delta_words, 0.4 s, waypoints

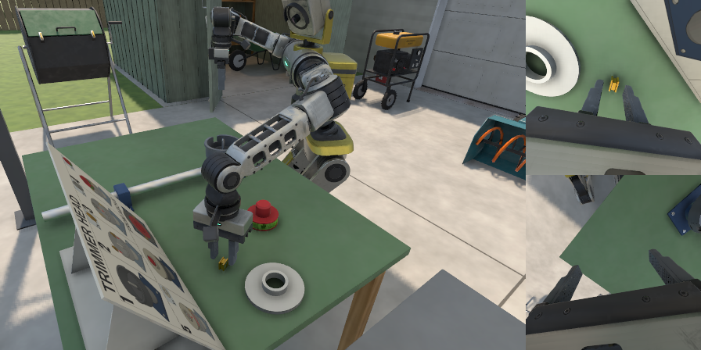R -129 324 1165, 0 100 0, 7 0 -100, 110. L -57 515 504, 0 100 -1, -93 0 36, 33. Base. Camera 553, 3 52 85, 100 -6 0

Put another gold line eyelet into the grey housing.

R right 0 L left 1 down 19 tipaway 0 B500500500
